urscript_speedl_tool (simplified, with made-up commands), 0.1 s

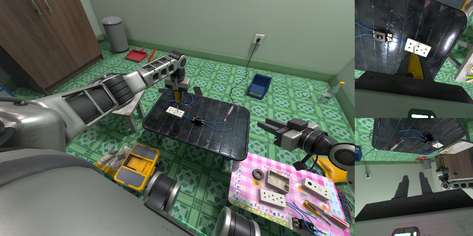R 314 383 293, -36 46 81, -92 0 -40, 28. L 1 478 527, 1 100 0, -94 1 33, 27. Base. Head 26 51. Camera 889, 0 77 64, 100 0 0

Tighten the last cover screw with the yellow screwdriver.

right: speedl(in_tool([0.000, 0.000, 0.000, 0.00, 0.00, 0.00]), a=5)
right: rq_move(189)
left: speedl(in_tool([0.003, -0.001, 0.001, 0.01, 0.04, 2.21]), a=5)
left: rq_move(255)
set_base([0.000, 0.000, 0.00])
set_head([0.00, 0.00])
